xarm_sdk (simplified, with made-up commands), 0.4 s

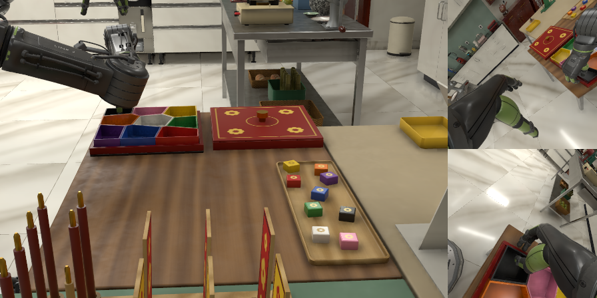R 450 68 37, -11 -12 -99, 50 85 -16, 18, tips 15 31 124, 24 65 125, 6 62 124, -10 41 60, -22 40 54. L 500 275 275, 0 0 -100, -82 57 0, 96, tips 15 12 123, 21 -106 124, 4 -106 125, -13 -107 122, -28 -104 102. Base. Camera -77 -1327 495, 49 79 -37, 85 -53 -1
right.set_servo_cartesian([449.8, 68.4, 36.5, -171.0, -2.0, 149.5])
right.set_gripper_position(157)
right.move_thumb(14.8, 30.5, 123.9)
right.move_index(23.7, 64.6, 124.9)
right.move_middle(5.9, 62.0, 123.7)
right.move_ring(-9.8, 40.9, 60.0)
right.move_little(-21.7, 40.2, 54.2)
left.set_servo_cartesian([499.7, 275.4, 274.8, -179.8, 0.2, -124.4])
left.set_gripper_position(850)
left.move_thumb(15.1, 12.0, 123.1)
left.move_index(21.1, -105.7, 124.2)
left.move_middle(4.0, -106.2, 125.3)
left.move_ring(-12.5, -106.9, 121.5)
left.move_little(-28.1, -104.4, 102.2)
base.move(0.0, 0.0, 0.0)

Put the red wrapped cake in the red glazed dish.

right.set_servo_cartesian([449.4, 68.9, 38.3, -171.0, -2.0, 149.5])
right.set_gripper_position(140)
right.move_thumb(15.2, 32.0, 123.9)
right.move_index(23.4, 62.5, 125.8)
right.move_middle(5.9, 62.7, 124.9)
right.move_ring(-9.8, 40.5, 64.2)
right.move_little(-21.4, 39.5, 58.1)
left.set_servo_cartesian([499.7, 275.4, 274.9, -179.8, 0.2, -124.4])
